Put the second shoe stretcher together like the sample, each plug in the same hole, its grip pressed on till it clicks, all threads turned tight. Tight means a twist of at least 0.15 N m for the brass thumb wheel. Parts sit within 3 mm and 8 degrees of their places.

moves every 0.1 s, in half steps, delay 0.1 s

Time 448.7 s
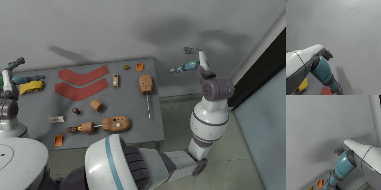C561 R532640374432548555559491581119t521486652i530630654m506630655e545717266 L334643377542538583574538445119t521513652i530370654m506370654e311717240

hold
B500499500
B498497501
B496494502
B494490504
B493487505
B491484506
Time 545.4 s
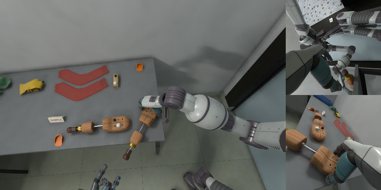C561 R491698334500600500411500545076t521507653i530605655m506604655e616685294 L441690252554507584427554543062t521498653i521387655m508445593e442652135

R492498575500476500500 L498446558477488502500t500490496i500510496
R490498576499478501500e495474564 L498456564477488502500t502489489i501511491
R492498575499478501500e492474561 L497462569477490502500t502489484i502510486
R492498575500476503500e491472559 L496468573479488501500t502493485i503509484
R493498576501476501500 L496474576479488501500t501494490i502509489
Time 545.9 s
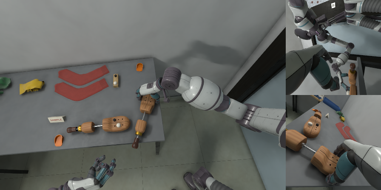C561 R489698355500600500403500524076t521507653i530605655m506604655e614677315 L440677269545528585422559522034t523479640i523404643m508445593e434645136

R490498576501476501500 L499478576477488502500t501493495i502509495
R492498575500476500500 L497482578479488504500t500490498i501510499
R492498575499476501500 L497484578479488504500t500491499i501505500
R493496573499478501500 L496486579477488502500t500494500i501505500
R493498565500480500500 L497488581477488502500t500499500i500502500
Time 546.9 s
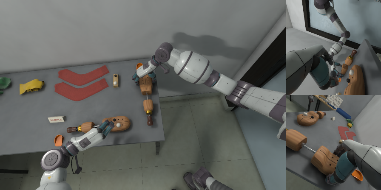C561 R485698383500600500400500492078t522506654i530605655m506604655e606666335 L437672308528560575419557485013t524466633i526419635m508445593e422643158

R500484500t499501500i500501500m500501500 L497498581479488504500t500497499i500502499m500500499
R501464499t499500500i500501500m500501500 L496500582477488505500t500500501i500497501m500500501
R506440500500504503500t500496500i500505500m500505500 L496500582477488505500i500498500
R513422502504512507500t500493500i500509500m500511500e516496502 L499502582477488502500e480486583
R521424505507522513500t500492500i500510500m500511500 L499504582477488502500
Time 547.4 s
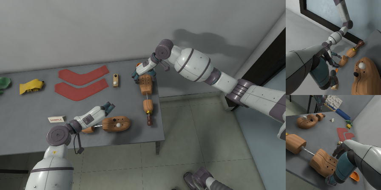C561 R485688383499600501400499494086t521503653i530610655m506609655e607664337 L436673330519575563421550464011t524464633i526419635m508445592e413639181

R530444505508528517500t500496500 L497504583479488504500
R537464506510530519500t500499500m500503499 L496504582477488505500
R541476508511532520500 L499506582477490505500
R542480509511532520500 L497506583477490505500
R541484508511532520500 L496508582477488505500
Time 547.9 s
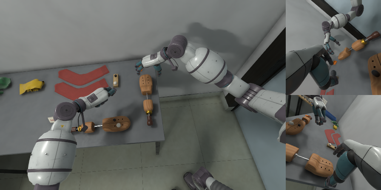C561 R492676385486599510403484516100t521497653i530618655m506618654e617668329 L435674348513586550424541450012t524464633i526419635m508445593e410634200

R541484508511532520500e532536424 L496508582477488502500
R541486508511532520500 L497510581477488502500
R542486509511534520500 L497512581479488504500
R541488511511534520500 L496512582479488507500
R541488511511532520500 L496514582477488505500
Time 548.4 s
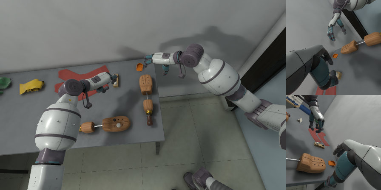C561 R504671389472593526418463543100t521497653i530618655m506618654e626678306 L433678371507595531429527434012t524464633i526419635m508445593e413625231

R539488509512532519500 L497514581477488505500
R542490509512534519500 L497518581477488505500
R541492508511534520500 L496520582479488504500
R541492508511532520500 L497522578479490504500
R541494511512532519500 L496524571480490505500
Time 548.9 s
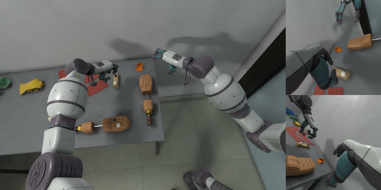C561 R513668392467585541438447559100t521497653i530618655m506618654e623685286 L432682389503599513435512425012t524464633i526419635m508445593e422619254

R537498509511530517500e462520417 L499522557486492505500
R525502506508522511500e478512443 L498520538490494504500
R514502503506514506500e492504469 L498514521493496504500
R507500502503508503500e503500489 L498506513
Re513498502
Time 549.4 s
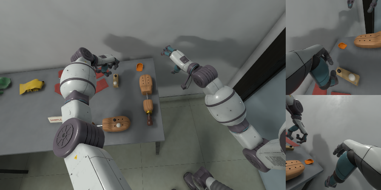C561 R521667395466577554459436566100t521497653i530618655m506618654e617690269 L431687401501600501440501420012t524464633i526419635m508445593e438612275

Re520496509
L500500500
Re510498504
hold
hold
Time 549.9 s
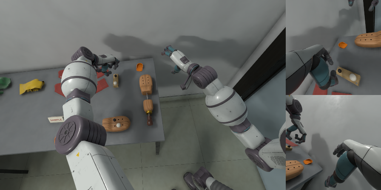C561 R522667395467577555461436566100t521497653i530618655m506618654e619689270 L431688401500600500440500420012t524464633i526419635m508445593e439612276

hold
L504514496
L510530490
L511544489
L507544493t500498500i500501500
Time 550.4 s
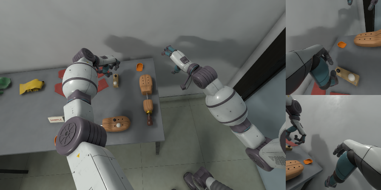C561 R522667395467577555461436566100t521497653i530618655m506618654e620689270 L432691400500600500440500420012t524464633i526419635m508445593e439614275

L503538497t500495500i500505500
L501530499
L501514501i501505500
Li501505500
Lt500499500i501505500
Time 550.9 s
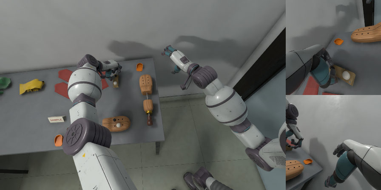C561 R522667395467577555461436566100t521497653i530618655m506618654e620689270 L433699399500600500440500420005t524460633i526424635m508445593e441618276

L499500499t500498500i500505500
Lt500501500i499500500
Lt500499499i500502499m500500499
Lt500497498i501504497m500500496
Lt500495497i501506497
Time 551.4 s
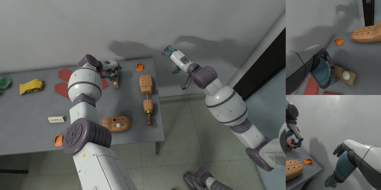C561 R522667395467577555461436566100t521497653i530618655m506618654e620689270 L433699399500600500440500420002t524459633i527427635m508445592e441618276

Lt500495498m500500496
Lm500500496
L499494499t501494498i501507497m500500496
L499488499m500500496
L499480501m500500496
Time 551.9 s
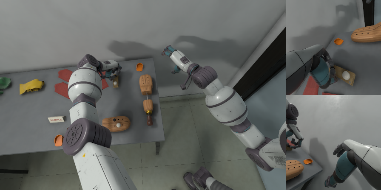C561 R522667395467577555461436566100t521497653i530618655m506618654e620689270 L433699399500600500440500420001t524458633i527427635m508445585e441617275

L500474500m500500496
L506464497500504500500m500500496
L517458492500508500500t500497499i501505498
L538450482499516499500t500499499i501504498m500499498
L561446471499524499500t500498499m500499500
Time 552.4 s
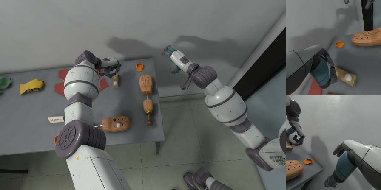C561 R522667395467577555461436566100t521497653i530618655m506618654e620689270 L435690398500600500437500422001t524458633i527428636m508445580e435615272

L578448463499528499500i501504498
L587458460500530500500t501496498i501504498
L593470458499530499500t501495498i501505498m500500499
L595480458499530499500t501494498
L597492456497530497500i501506497
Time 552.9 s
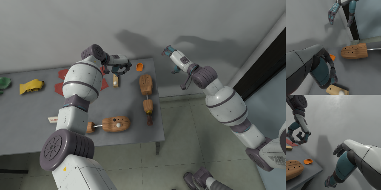C561 R522667394467577555461436566100t521497653i530618655m506618654e620689270 L454680390499600501421500438002t524459633i528428635m508444580e429614266

L597504456497530497500
L591522459499530499500t501493497i501507496
L580538464499528499500
L557546475499522499500
L530540488499516499500t501493498i501507497
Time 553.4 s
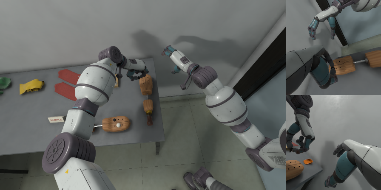C561 R522667394467577555461436566100t521497653i530618655m506618654e620689270 L479684379499600500407500462002t524458633i527428635m508444579e431620265

L510526496t501494498i501506498
L503514497499504499500t500496499i500504499
Lm500500501
L501500501m500500502
hold
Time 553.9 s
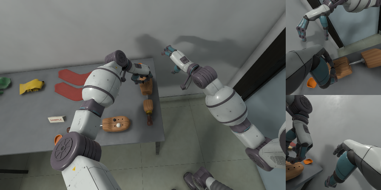C561 R522667395467577555461436566100t521497653i530618655m506618654e620689270 L481689378500600500405500468002t524458634i527428636m508444579e433621266

Lm500501502
hold
hold
L497508503509500494500
L496514504516500490500
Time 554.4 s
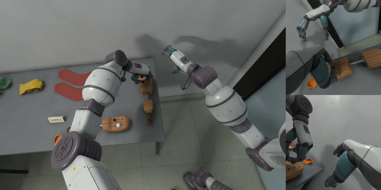C561 R522667395467577555461436566100t521497653i530618655m506618654e620689270 L481689378500600500405500468001t524458634i527428636m508445581e433621266

L496520501
L499518501506500497500
L501518501
L500520500i501504497
L500512500i501504498
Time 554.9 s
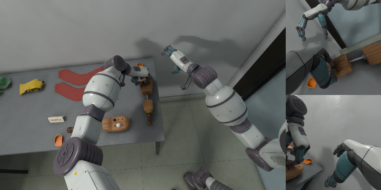C561 R522667395467577555461436566100t521497653i530618655m506618654e620689270 L481693379504600507406507468001t524458634i527428636m508445581e433626262

hold
hold
hold
Lt500497499i500503499
L499500501t500499500i500501500
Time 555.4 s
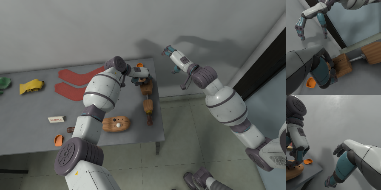C561 R522667395467577555461436566100t521497653i530618655m506618654e620689270 L481694379504600507406507468001t524458633i527428636m508445581e433627262

L499496501t500501500i500499500
L500490500
L499476499t500502500i500499500
L493460498t500502500i500496500m500500502
L473442504497494500500t500505500i499494500m500501506
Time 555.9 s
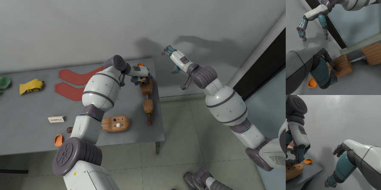C561 R522667395467577555461436566100t521497653i530618655m506618654e620689270 L481691379504600507406506468003t524460634i527427636m508445581e432626262

L450436509497490500500t500499500i500498500m500500508
L426444516496488501500t500502500i499497500m500500507
L411460517496488501500t500504500i499495500m500500505
L402476520496486501500t500508501i499492499m500500503
L399488522496486501500t500506500m500500502
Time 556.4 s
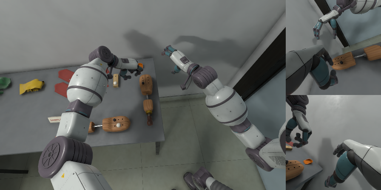C561 R522667395467577555461436566100t521497653i530618655m506618654e620689270 L464678382503600505409505459011t524464633i526420636m508446591e427617262

L402500522496486501500
L402510522496486504500
L408528520496486504500
L418540518497488503500
L446548513497490503500
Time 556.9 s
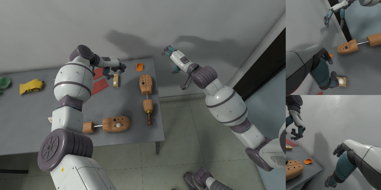C561 R522667395467577555461436566100t521497653i530618655m506618654e620689270 L439680386502600501415502448018t524468633i526415635m508446592e429612267

L472542508499494504500
L491526503
L497512500500498503500
hold
L500502500
